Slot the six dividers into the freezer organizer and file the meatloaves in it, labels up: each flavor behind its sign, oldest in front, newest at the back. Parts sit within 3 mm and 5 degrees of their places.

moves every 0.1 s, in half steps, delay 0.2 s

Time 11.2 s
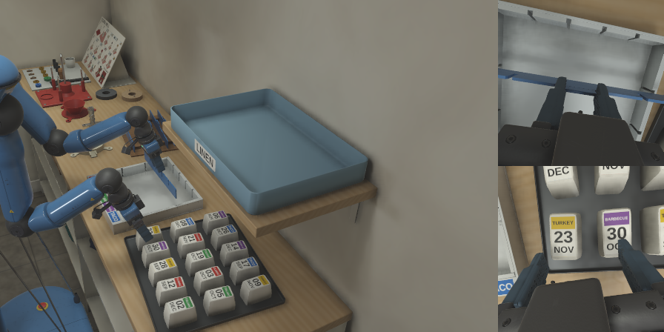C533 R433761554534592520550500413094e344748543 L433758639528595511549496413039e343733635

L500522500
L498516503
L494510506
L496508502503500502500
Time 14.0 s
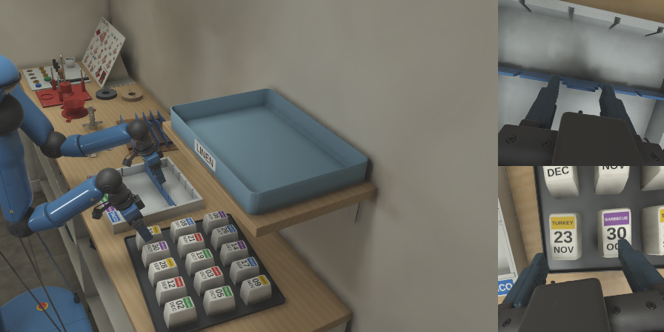C533 R433761554534592520550500413094e344748543 L432768640525596515550500413055e341734634

L482496611502502497500
L483500609503504495500
L481502608
L481502608504502498500
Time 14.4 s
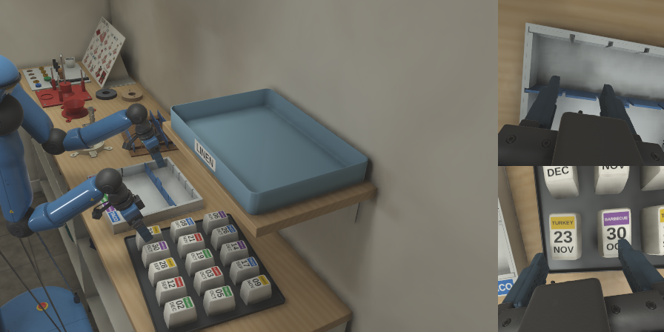C533 R433761554534592520550500413094e344748543 L429763661528595515548500412055e338735642

L483500609503502495500
L483500609503502495500
L483500609502504497500
L483500609502504497500
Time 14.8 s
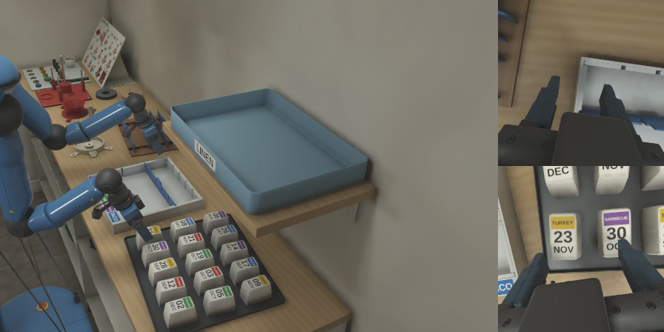C533 R433761554534592520550500413094e344748543 L425763685531594516546500411055e336736651

L481500608502502497500
L482500606502502497500
L482500606504502498500
L483500609505502496500
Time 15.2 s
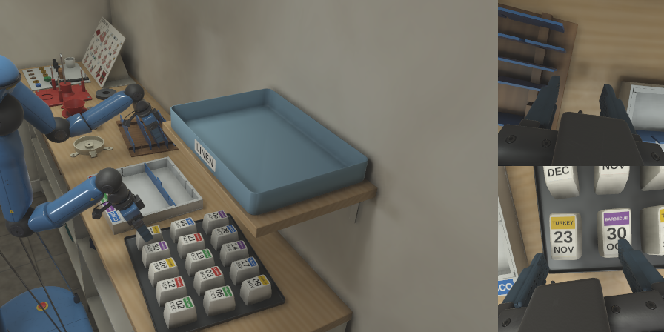C533 R433761554534592520550500413094e344748543 L422764707534593516544499410055e335733662

L483500609503504495500
L481500608
L483500604502502497500
L484500591503502495500
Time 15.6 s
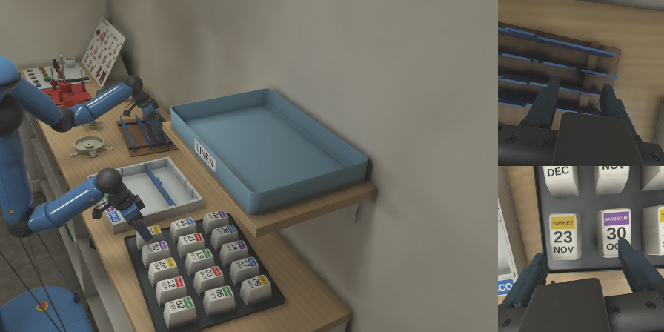C533 R433761554534592520550500413094e344748543 L418764731536592517542500409055e336728673

L486500573
L493498542501500498500
hold
hold
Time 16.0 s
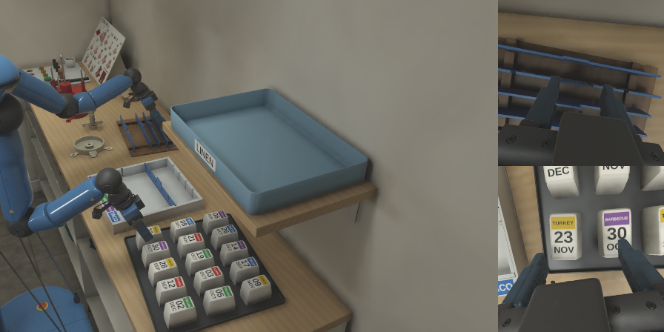C533 R433761554534592520550500413094e344748543 L414764754539590517540500408055e337720685

hold
hold
hold
L500516500
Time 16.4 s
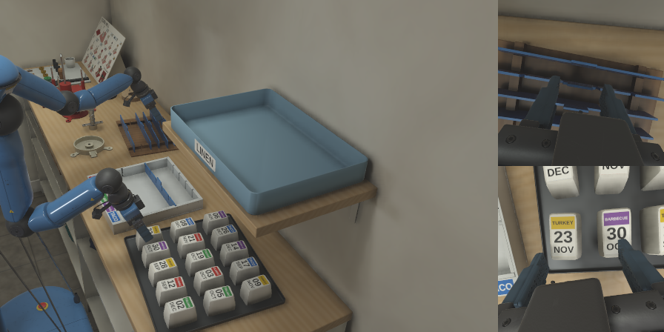C533 R433761554534592520550500413094e344748543 L413764756540590517540500408055e337719686

L501534498
L503540499500502500500
L503534499
L500520500
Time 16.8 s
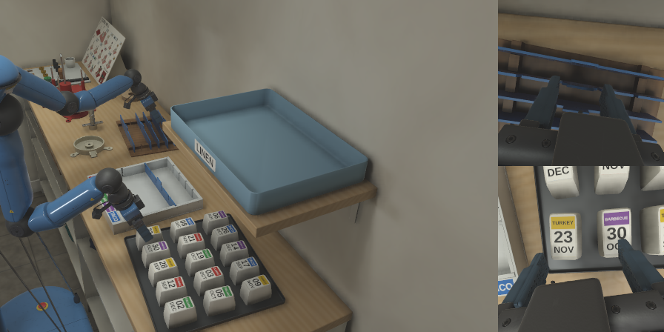C533 R432761554534592520550500413094e344748543 L414768756540590517540500408055e337719686

hold
hold
L498498499500500500492
hold
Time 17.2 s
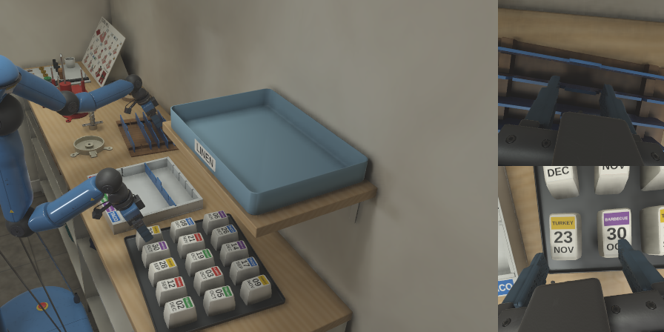C533 R433761554534592520550500413094e344748543 L414773756540590517539500408055e337719686

L500500500
hold
L500498500500500500492
L500498500
L500500500500500500492
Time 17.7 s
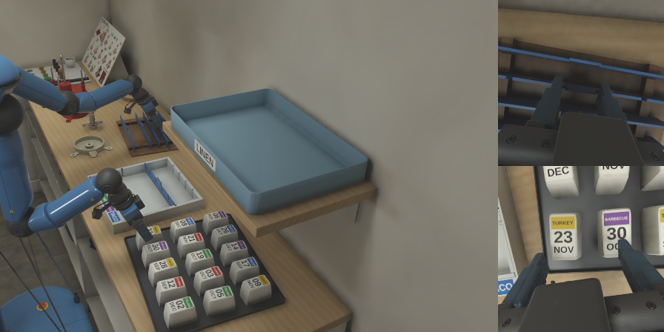C533 R433761554534592520550500413094e344748543 L414773756540590517539500408041e337719686

hold
L500500500500500500492
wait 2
L500470500
L499438497
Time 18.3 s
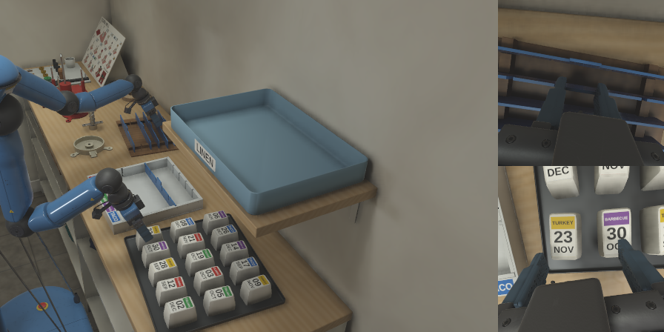C533 R433761554534592520550500413094e344748543 L414773756540590517539500408039e337719686

L500418488
L500416474
L499444441500498500500
L498478407
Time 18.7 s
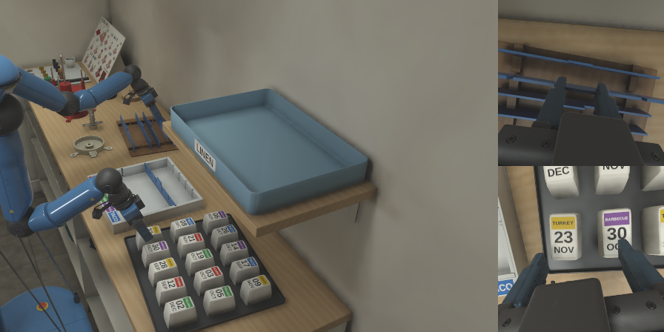C533 R433761554534592519550500413094e344748543 L414759754540590517539500408039e337719686

L499498394498498499500
L499502391498496499500
L499504391
L499504391497498501500
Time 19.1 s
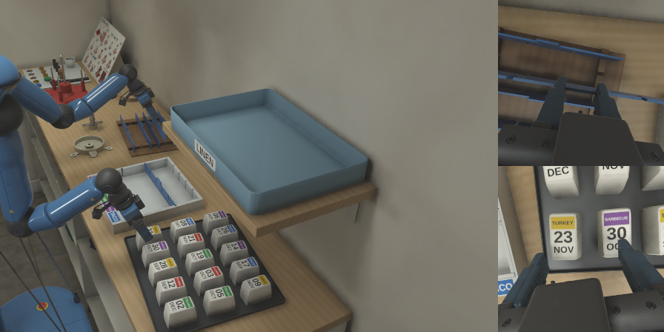C533 R433761554534592519550500413094e344748543 L413754734540590518541500409039e335727676

L497504393497498501500
L499504394498498499500
L500504392498498499500
L499504391498498499500
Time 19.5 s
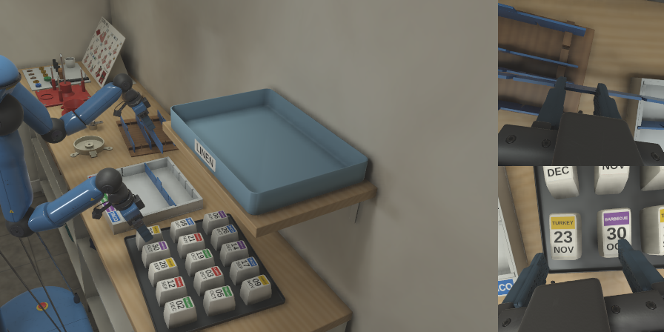C533 R433761554534592519550500413094e344748543 L413755711540590518543499410039e330736662

L497504393499498502500
L498504396499498502500
L498502396498498499500
L499502394498496499500
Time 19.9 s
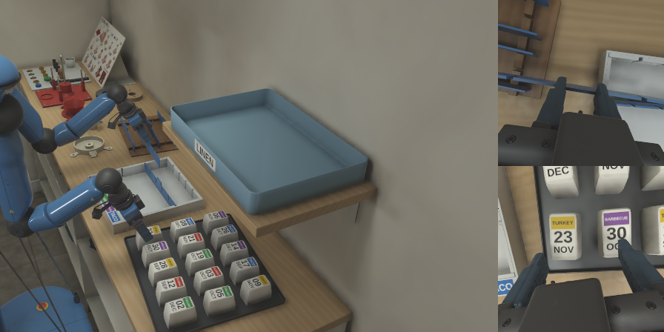C533 R433761554534592519550500413094e344748543 L413755690539590518545499411039e325741651

L499502394
L497502393498498499500
L496502395
L498502396497498501500
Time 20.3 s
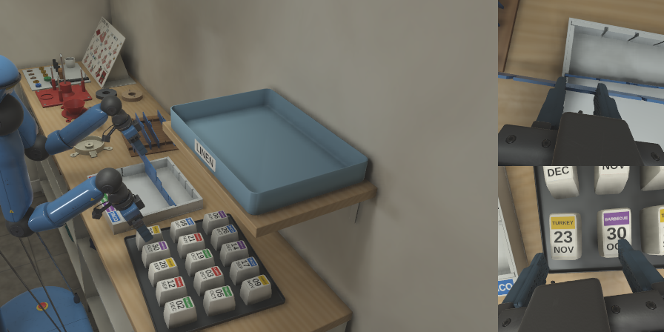C533 R433761554534592519550500413094e344748543 L412756663539590519547498412039e322743642

L499502394497498501500
L500502397498498499500
L499502410498498499500
L499502429
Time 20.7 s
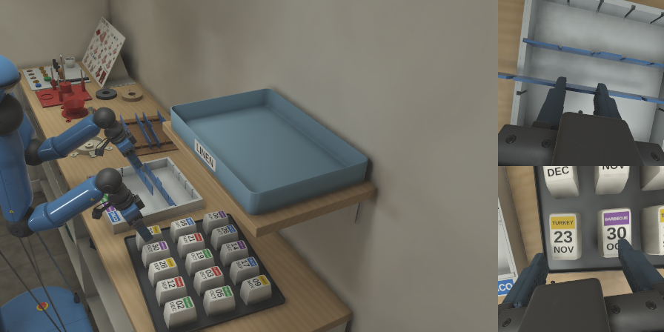C533 R433761554534592519550500413094e344748543 L412756640539590519549497413039e320744635

L498500461
hold
L500500500
hold
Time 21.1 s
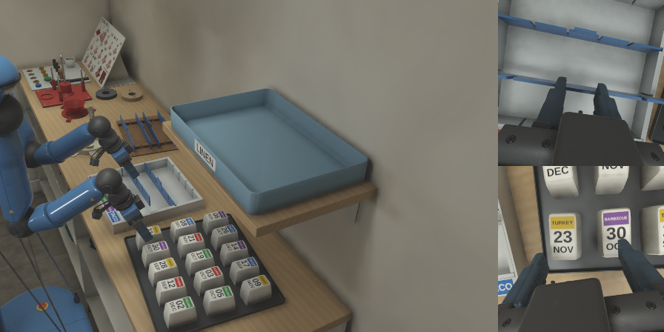C533 R433761554534592520550500413094e344748543 L411757627539590519550496413039e320744630

hold
hold
L500514500
L500528500
L500530500
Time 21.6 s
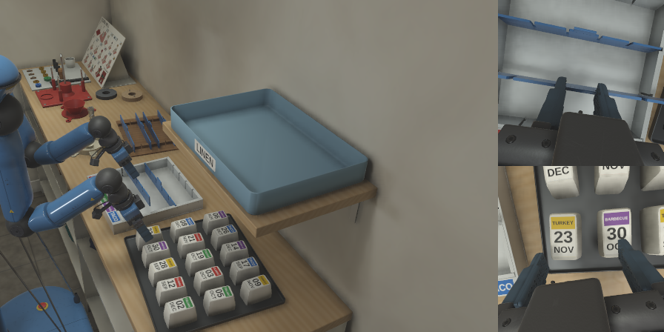C533 R433761554534592520550500413094e344748543 L412757627539590518550496413039e320744630

L500524500
L498514503
L496508507
L497508505503500502500
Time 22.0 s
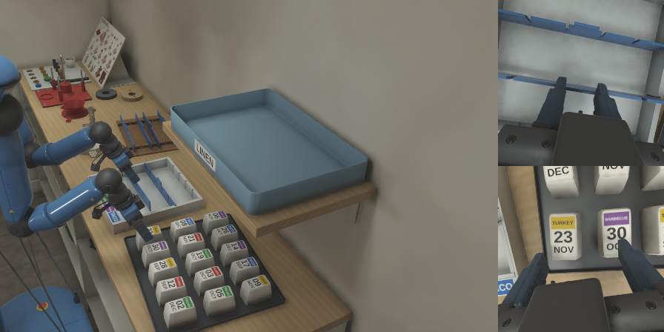C533 R433761554534592520550500413094e344748543 L412763627539590518550496413039e318745631

L500514500507500504500
L501522498
L501524498
L498514499
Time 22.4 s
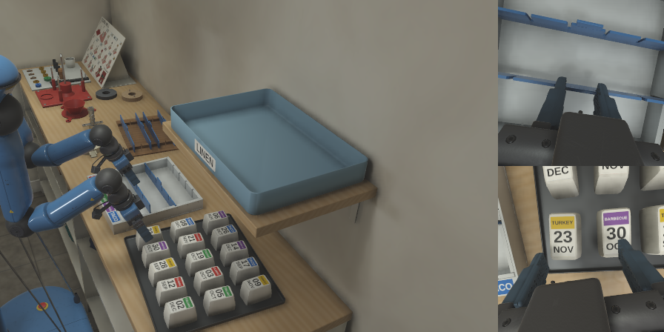C533 R432761554534592520550500413094e344748543 L411765627538590521550499413039e317745631

L498504499
hold
hold
L501516498502500501500
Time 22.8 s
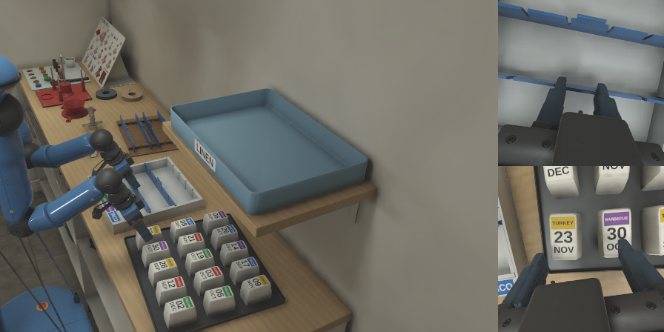C533 R432761554534592520550500413094e344748543 L411769627538590521550500413039e316745631

L501532498502500501516
L500524500
hold
hold
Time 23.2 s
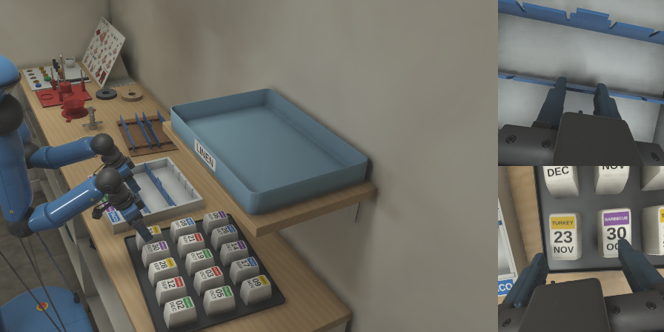C533 R433761554534592520550500413094e344748543 L412773627537590522550501413039e316745631

L500502500
hold
L500494500
L500466500
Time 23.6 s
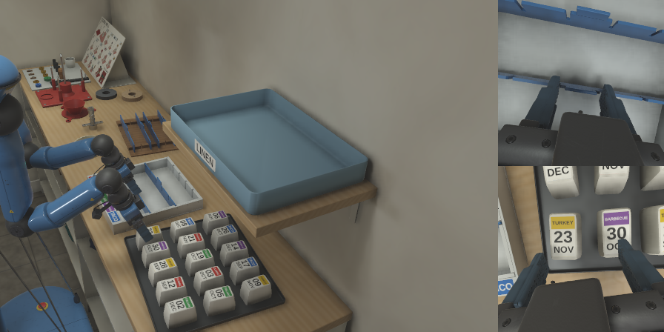C533 R433761554534592520550500413094e344748543 L412774627537590522550501413055e315745631

L498442508
L487448544
L478466582500502500500
L472486603
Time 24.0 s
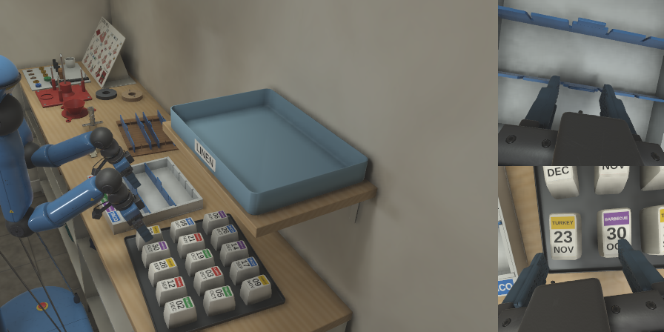C533 R433761554534592520550500413094e344748543 L411765629538590522549500413055e317745631

L470498606500502500500
L470502606500504500500
L472500607
L473500605502502501500
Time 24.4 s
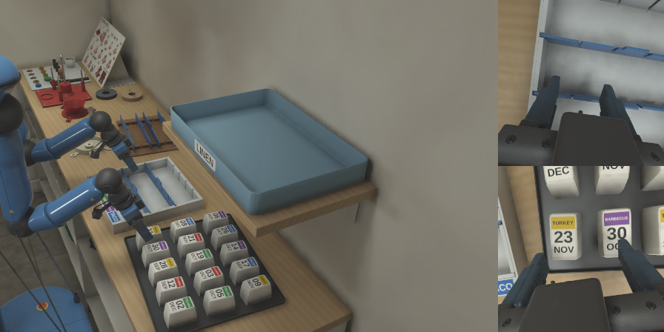C533 R432761554534592520550500413094e344748543 L405763651538590520548500412055e312746636

L471502604502502501500
L470502606500502500500
L470502606501502498500
L470502606503504499500
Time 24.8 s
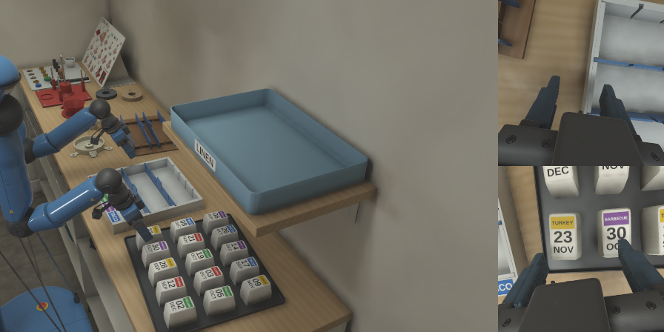C533 R433761554534592520550500413094e344748543 L400763672538590520546500411055e309747641

L470500606
L473500605500502500500
L473502605500502500500
L472500607502502501500
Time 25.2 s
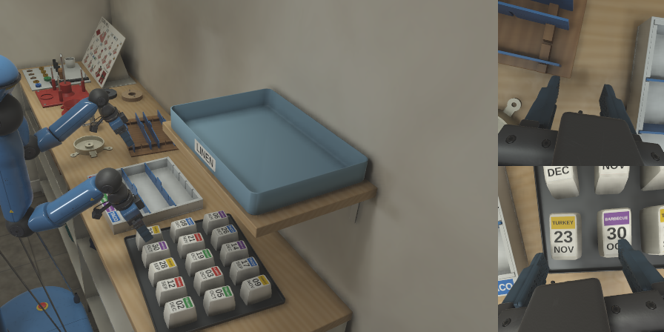C533 R432761554534592520550500413094e344748543 L392763699539590519543500410055e309746647

L470500606502502501500
L470500606500502500500
L470502603500502500500
L475500590502502501500
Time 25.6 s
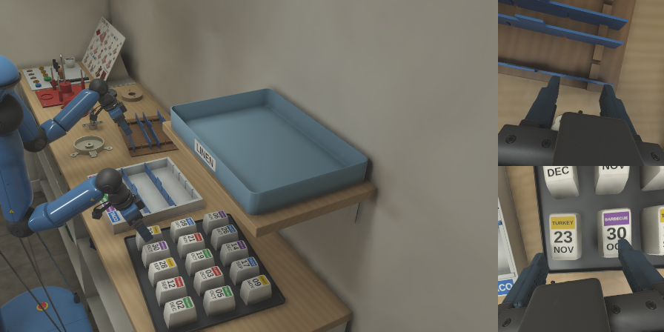C533 R433761554534592520550500413094e344748543 L387764720539590518542500409055e313744657

L481500570503502499500
L489500540
L495498511500500500500
hold
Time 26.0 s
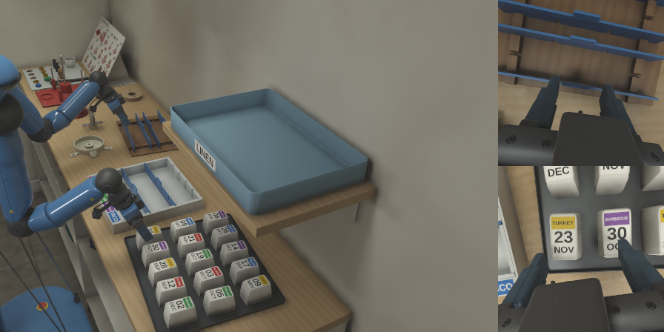C533 R433761554534592520550500413094e344748543 L381764741540590518540500408055e315739668

L501498498
L501502498
L500518500
L500532500
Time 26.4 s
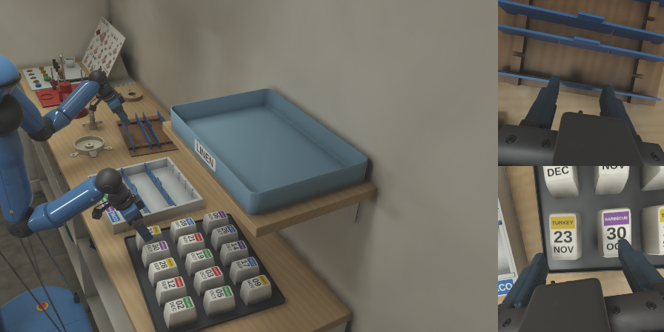C533 R432761554534592520550500413094e344748543 L381764741540590517540500408055e315739669

L500538500
L500536500
L500520500
hold
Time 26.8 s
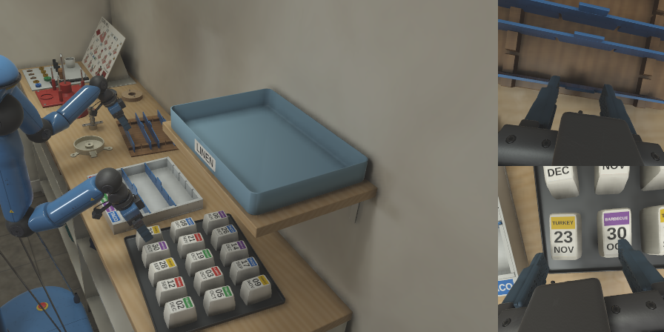C533 R433761554534592520550500413094e344748543 L381771741540590517540500408055e314740668

L498500499
L498500499500500500492
hold
hold
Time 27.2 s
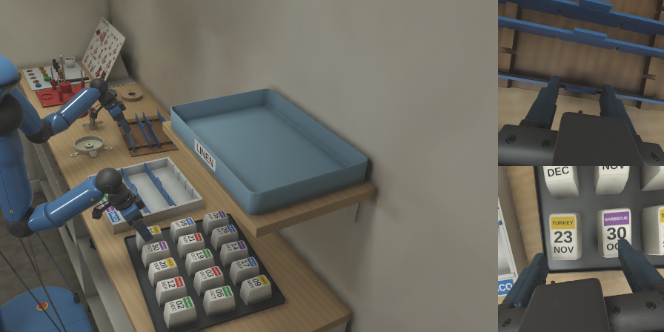C533 R433761554534592520550500413094e344748543 L381773741540590517540500408055e313740667

hold
L500498500500500500492
hold
L500498500500500500492
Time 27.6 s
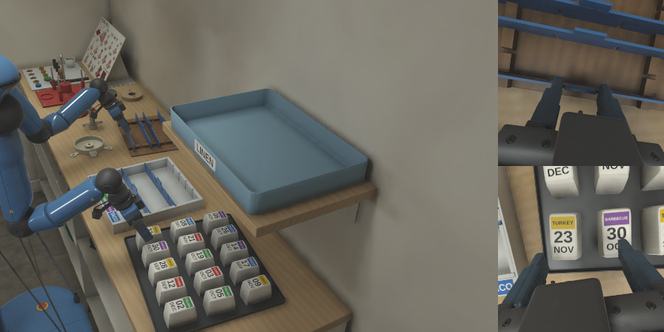C533 R433761554534592520550500413094e344748543 L381773741540590517540500408041e313740667

hold
L500500500
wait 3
L500466500
L501432498
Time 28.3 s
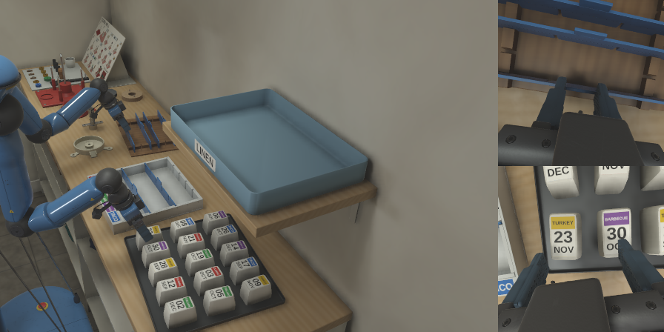C533 R433761554534592520550500413094e344748543 L381773741540590517540500408039e314740667

L507416485500504500500
L514420466500512500500
L528448435500522500500
L540482407497530501500
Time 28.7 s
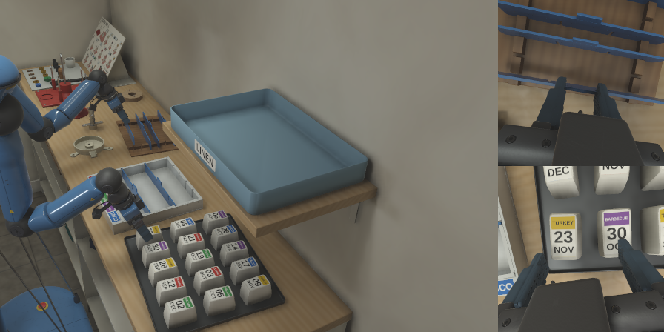C533 R433761554534592519550500413094e344748543 L381763741540590517540500408039e315739670

L544498393497534501500
L544502393498534499500
L544504393498534499500
L546502394498534499500
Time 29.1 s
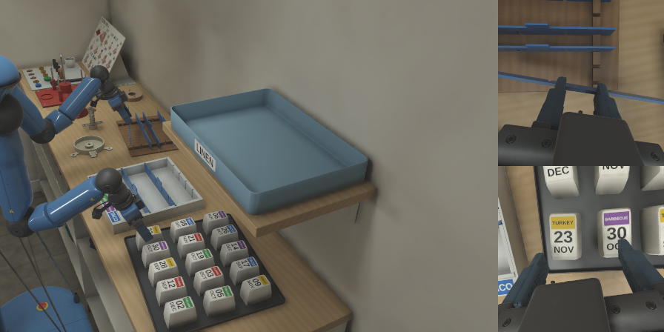C533 R433761554534592519550500413094e344748543 L389754722542590508519500402039e318740665

L544502393498536499500
L544502393497536501500
L543502395497534501500
L543502395498534499500
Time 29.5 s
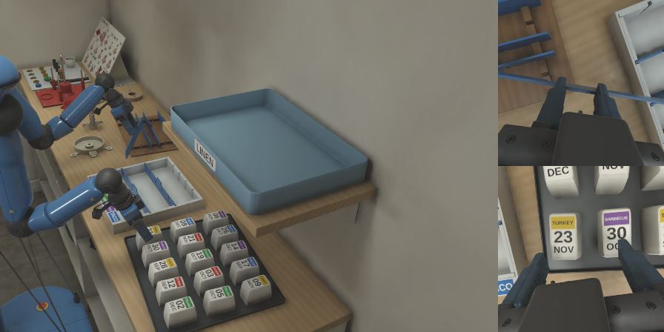C533 R432761554534592519550500413094e344748543 L399755698543590496493499400039e319742658

L541502394500534500500
L541502394500534500500
L543502395497534501500
L543502395497534501500
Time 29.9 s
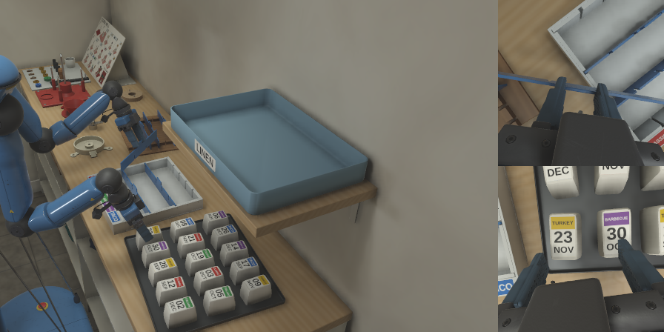C533 R433761554534592519550500413094e344748543 L409755675540590485467499406039e323742652

L542502397498534499500
L540502396498534499500
L540500396498534499500
L542500397499534502500
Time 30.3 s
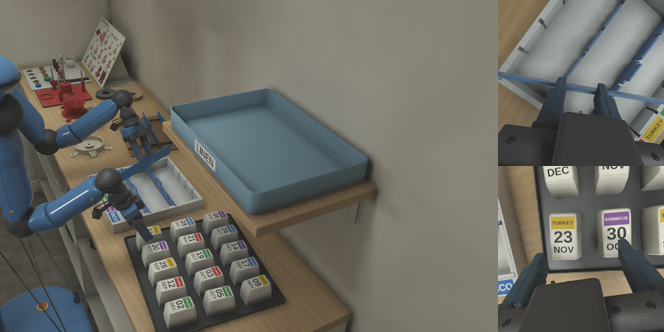C533 R433761554534592519550500413094e344748543 L417756654535590475446498416039e330740647

L542500397499534502500
L539500397498532499500
L534502410498528499500
L528500431500524500500
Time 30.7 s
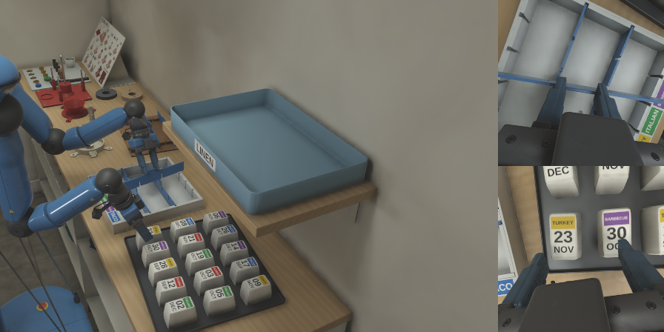C533 R432761554534592519550500413094e344748543 L426757631526590466426497433039e339735641

L514498462
L504498490
L499500502498500499500
hold
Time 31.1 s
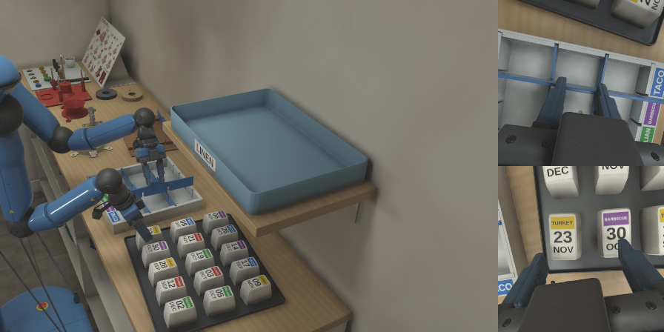C533 R433762554534592520550500413094e344748543 L433757612519590461414496450039e347730636

L499502502
L501512503
L500526504
L498528503
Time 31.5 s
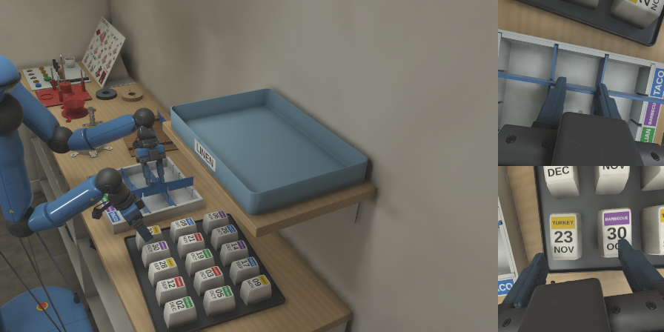C533 R432761554534592519550500413094e344748543 L433757612519590461414496450039e346730636

L499524502
L502514504
L506508506500500500500
L505508503502500497500
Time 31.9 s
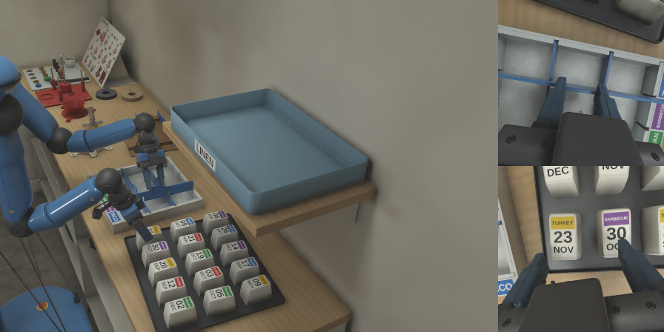C533 R433762554534592520550500413094e344748543 L433762613519590461414496450039e345731636

L500512500504498493500
L500520500504498493500
L498528499
L498522499
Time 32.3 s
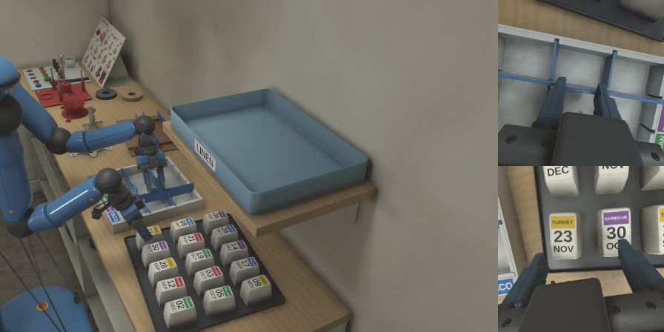C533 R432761554534592520550500413094e344748543 L434765613521590461413498450039e344732636

hold
L500498500500500500500
hold
L500494500
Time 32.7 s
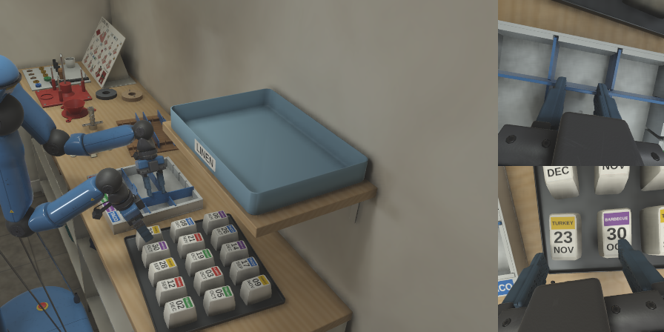C533 R433762554534592520550500413094e344748543 L434769613522590462414500450039e342733636

L500474500
L500452500
L497446501502500501500
L495450501504500505500
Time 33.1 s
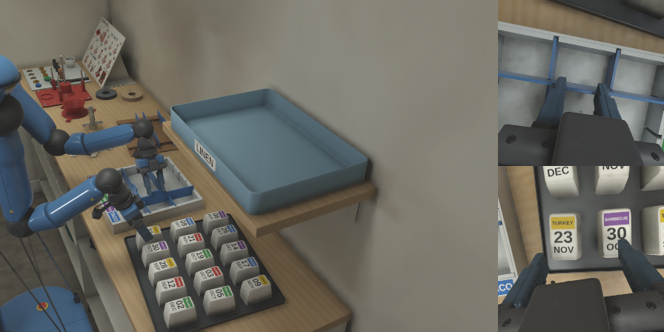C533 R433761554534592520550500413094e344748543 L434767613522590462414500450039e343733636

L496470500
hold
hold
hold
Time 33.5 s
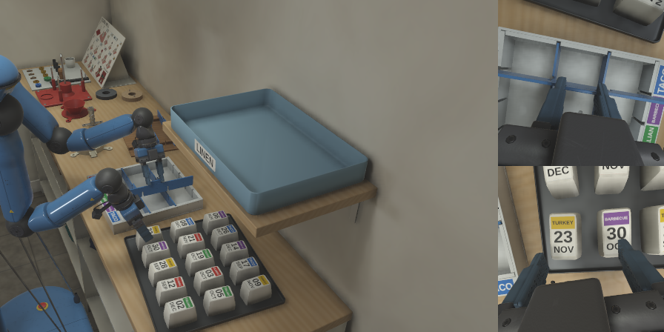C533 R432761554534592520550500413094e344748543 L433757613520591464414499450039e346731635

hold
L501514498
L502530497503500499500
L501532498
L500524500
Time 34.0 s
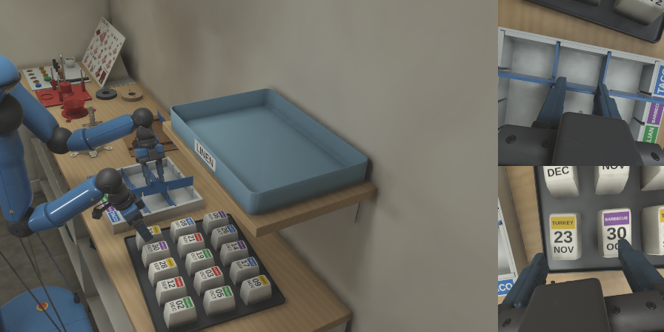C533 R432761554534592520550500413094e344748543 L433758613520591464414499450039e346731635

L502514504
L507508504
L503508502502500497500
L500512500504500493500
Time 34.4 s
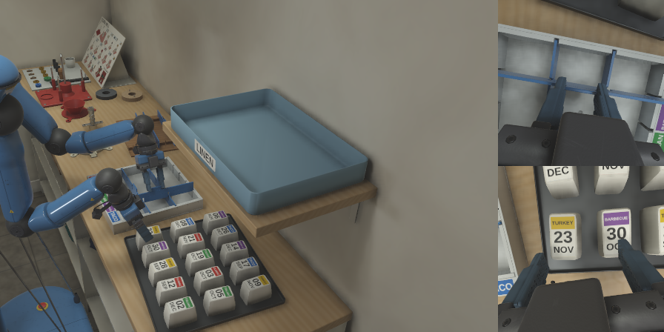C533 R433761554534592520550500413094e344748543 L433764613520591465413500450039e344732635

L500520500504500493500
L499526502
L499516502500500500500
hold
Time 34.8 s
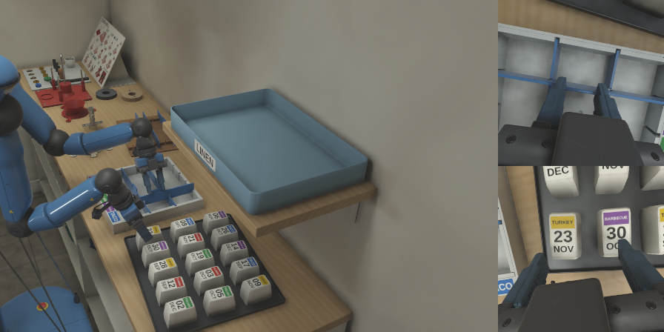C533 R432761554534592520550500413094e344748543 L434767613523591467414504450039e342733635

hold
L500500500
L500504500
L500518500
L499532502500500500516
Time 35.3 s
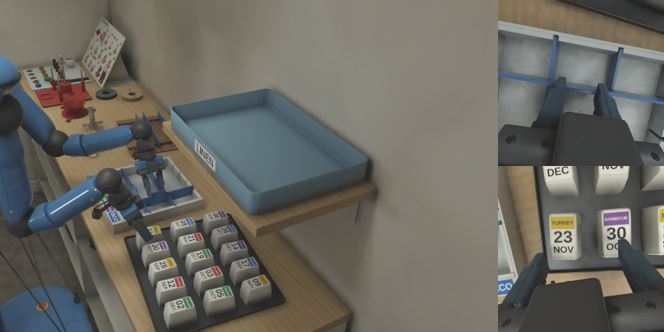C533 R433761554534592520550500413094e344748543 L433769613523591466414504450039e342734635

L499524502
hold
hold
L498494499
